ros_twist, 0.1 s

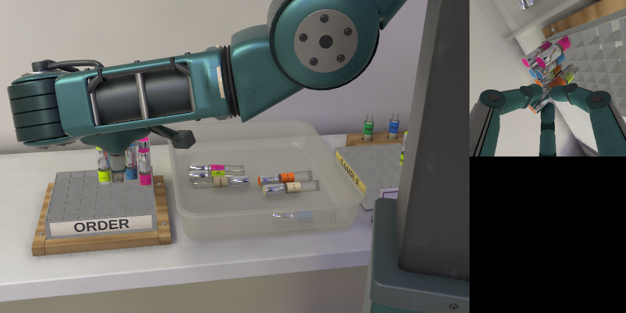R 188 463 113, 67 35 -66, -70 60 -39, 15, tips 0 -17 152, 11 6 150, -15 9 152. Base. Camera -459 135 427, 88 21 -43, 24 -97 1

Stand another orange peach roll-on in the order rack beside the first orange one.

twist: {linear: {x: -0.001, y: 0.001, z: -0.008}, angular: {x: 0.00, y: 0.00, z: 0.00}}
gripper: {position: 0.000}
thumb: {thumb_x: 0.000, thumb_y: -0.009, thumb_z: 0.008}
index: {index_x: 0.000, index_y: 0.000, index_z: 0.000}
middle: {middle_x: 0.000, middle_y: 0.000, middle_z: 0.000}
cmd_vel: {linear: {x: 0.000, y: 0.000}, angular: {z: 0.00}}
